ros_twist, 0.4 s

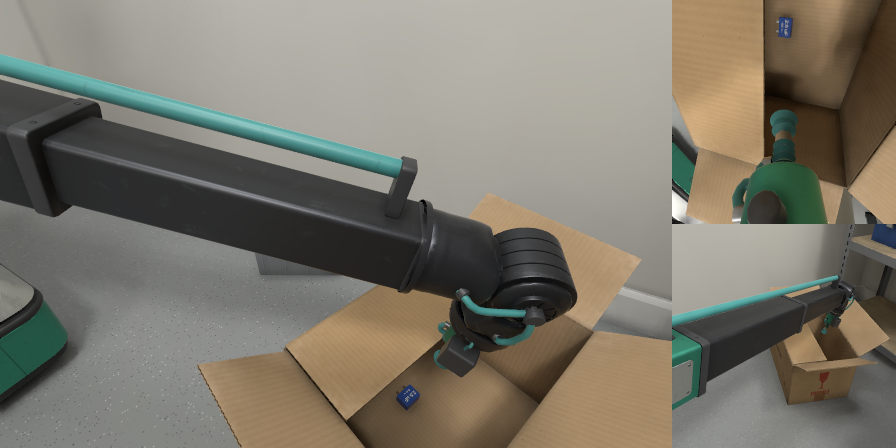R 458 -926 266, 10 24 -97, -3 -97 -24, 40. Camera 164 -945 672, 70 41 -59, 50 -86 -1

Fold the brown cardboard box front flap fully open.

twist: {linear: {x: 0.006, y: 0.017, z: -0.056}, angular: {x: 0.21, y: -0.06, z: 0.00}}
gripper: {position: 0.040}
